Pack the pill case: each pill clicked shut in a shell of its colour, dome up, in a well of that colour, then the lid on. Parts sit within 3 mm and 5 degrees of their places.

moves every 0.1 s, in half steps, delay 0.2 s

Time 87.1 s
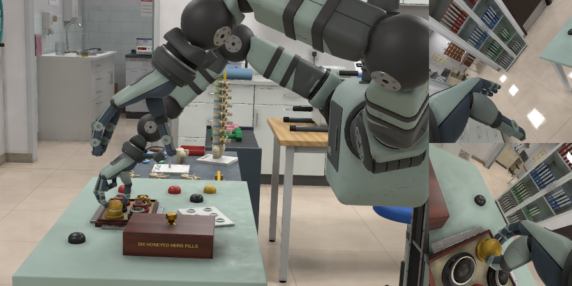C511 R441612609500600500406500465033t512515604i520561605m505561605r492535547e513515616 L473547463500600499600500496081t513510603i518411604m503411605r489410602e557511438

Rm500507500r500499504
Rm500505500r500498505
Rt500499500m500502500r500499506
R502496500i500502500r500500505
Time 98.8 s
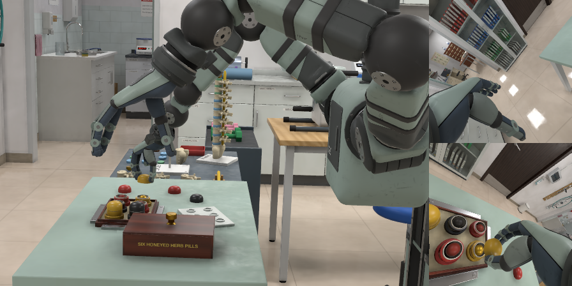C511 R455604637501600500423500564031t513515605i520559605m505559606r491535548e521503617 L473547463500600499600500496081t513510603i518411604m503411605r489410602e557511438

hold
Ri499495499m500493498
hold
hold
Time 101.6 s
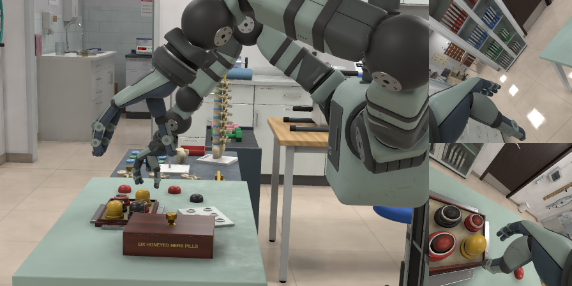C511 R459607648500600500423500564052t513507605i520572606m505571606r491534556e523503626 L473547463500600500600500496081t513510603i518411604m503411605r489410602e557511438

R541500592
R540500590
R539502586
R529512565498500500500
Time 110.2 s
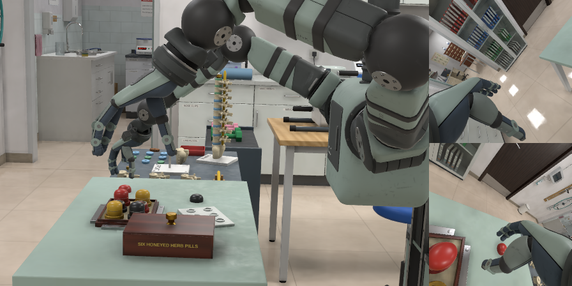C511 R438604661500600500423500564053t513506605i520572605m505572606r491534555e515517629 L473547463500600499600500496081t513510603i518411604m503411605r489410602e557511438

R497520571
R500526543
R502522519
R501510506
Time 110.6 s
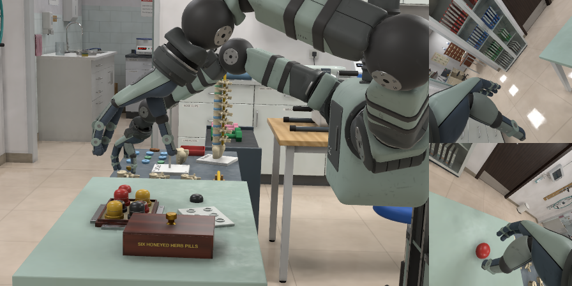C511 R437607678501600500423500564053t513506605i520572605m505572606r491534555e515526636 L473547463500600499600500496081t513510603i518411604m503411605r489410602e557511438

hold
hold
hold
hold
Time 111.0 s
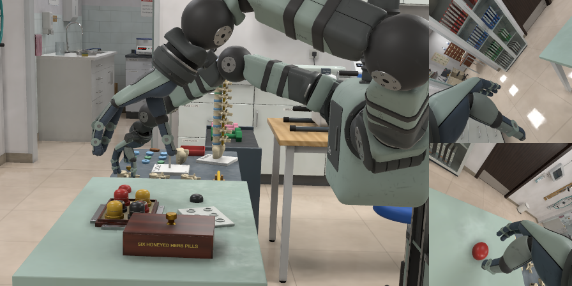C511 R437610680500600500423500564053t513506605i520572605m505572606r491534555e515528637 L473547463500600499600500496081t513510603i518411604m503411605r489410602e557511438

hold
hold
R503498497
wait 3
R500524500t500503500i500497500m500496500
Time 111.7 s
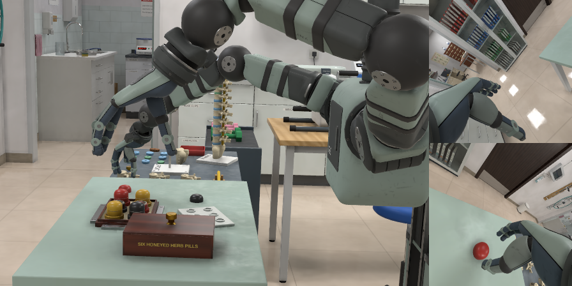C511 R437610679500600500423500564053t513506605i520572605m505572606r491534555e515527637 L473547463500600499600500496081t513510603i518411604m503411605r489410602e557511438

R498548500t500505500i500495500m500495500
R498550500m500495500
R500536500t500504500i500495500m500494500
R502522500t499504500i500495500m500494500
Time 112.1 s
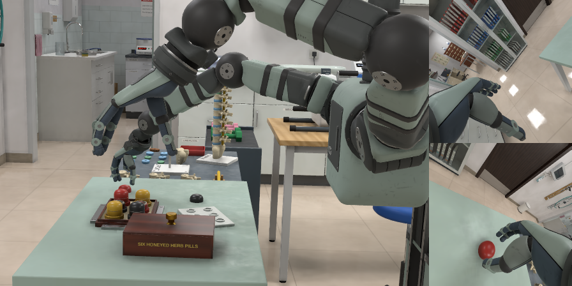C511 R436618679501600500423500564045t513510605i520568605m505568606r491534555e513534637 L473547463500600499600500496081t513510603i518411604m503411605r489410602e557511438

R504510499t499504500i500495500m500494500
Rt500504500i500495500m500494500
R502496500t500504500i500494500m500494500
R502476500t500500499i500494500m500499500
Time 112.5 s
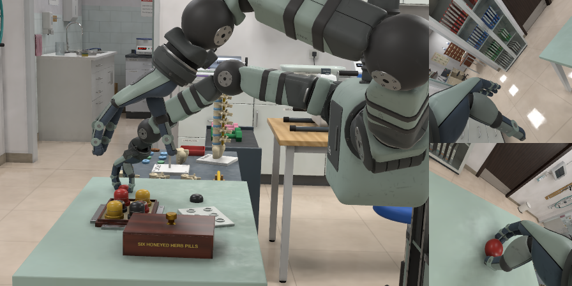C511 R437621679500600500423500564035t512514605i520562605m505561606r491534555e512536637 L473547463500600499600500496081t513510603i518411604m503411605r489410602e557511438

R505454495i500494500m500500499
R513434472t500505499i500499499m500497498
R519422447t501511499i499498499m500494498r500500498
R526432426t501514498i499497498m500493498
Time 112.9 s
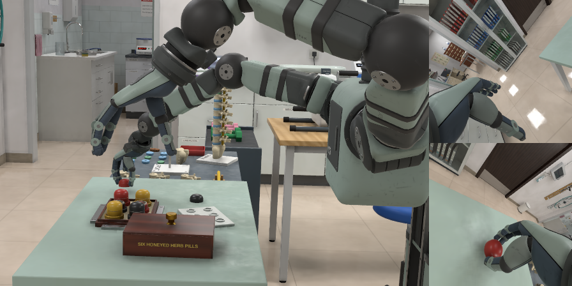C511 R437613676500600500423500564034t512512604i520558606m505559605r491534555e514528636 L473547463500600499600500496081t513510603i518411604m503411605r489410602e557511438

R531452409t501510499i499496499m500495499r500500497
R532468401
R535478399t501510499m500494499r500500498
R535486397r500500498
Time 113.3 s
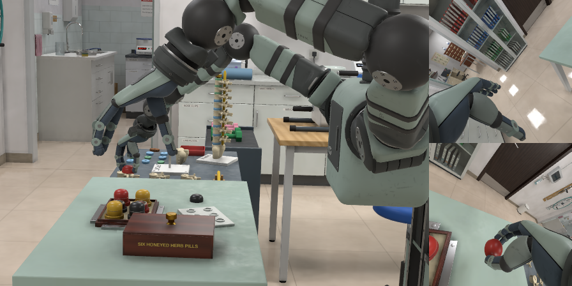C511 R443601657500600500423500564032t513515604i520559605m505559605r491534552e518510626 L473547463500600499600500496081t513510603i518411604m503411605r489410602e557511438

R535492397t501511498m500494498r500500498
R535500397t500511498i499495499r500500498
R534506403
R525518430r500501498
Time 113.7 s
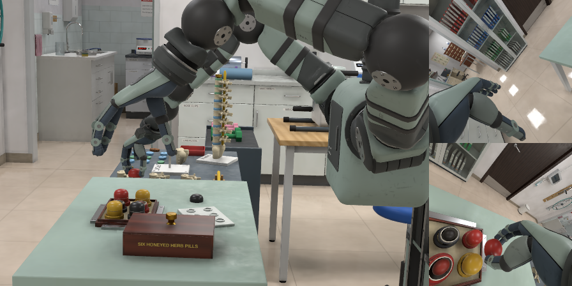C511 R451599634500600500423500564031t513515604i520559605m505558605r491534550e521502614 L473547463500600499600500496081t513510603i518411604m503411605r489410602e557511438

R516526459t500512498
R509522482i500495499m500494498r500501498
R503508497
R502500500
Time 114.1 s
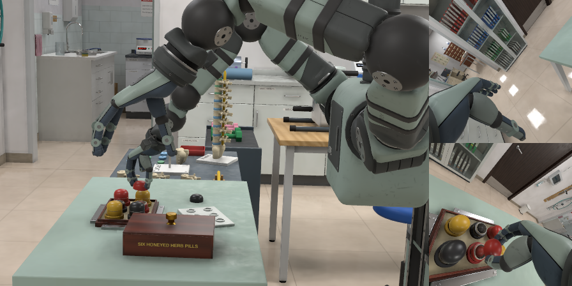C511 R455604623501600500423500564031t513515604i520559605m505558605r491535548e520503608 L473547463500600499600500496081t513510603i518411604m503411605r489410602e557511438

hold
Rr500501499
hold
hold
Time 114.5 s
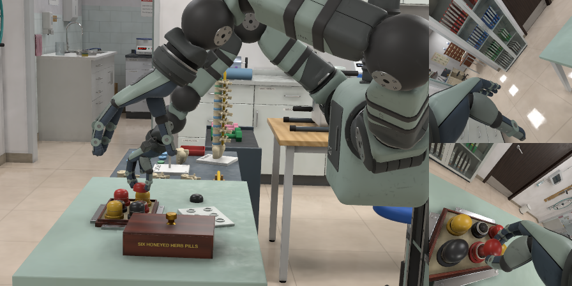C511 R455604623500600500423500564031t512515604i520559605m505558605r491536547e520503608 L473547463500600499600500496081t513510603i518411604m503411605r489410602e557511438

hold
R501500504
hold
hold
hold
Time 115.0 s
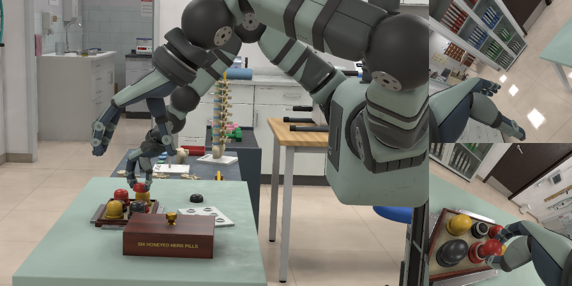C511 R455604623501600500423500564031t512515604i520559605m505558605r491536546e520503608 L473547463500600499600500496081t513510603i518411604m503411605r489410602e557511438

R501500504500500492500
R499502504501500486500
R499502504500500490500
hold
hold
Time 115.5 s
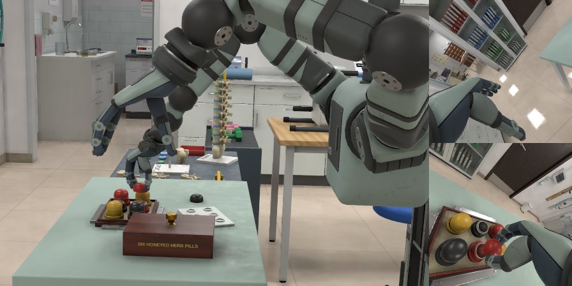C511 R454605623507600500423505564031t512515604i520559605m505558605r491536546e519504607 L473547463500600499600500496081t513510603i518411604m503411605r489410602e557511438

hold
hold
R502522499t501509499i499496500m500495499
R502542499t500503500i500499500m500498500
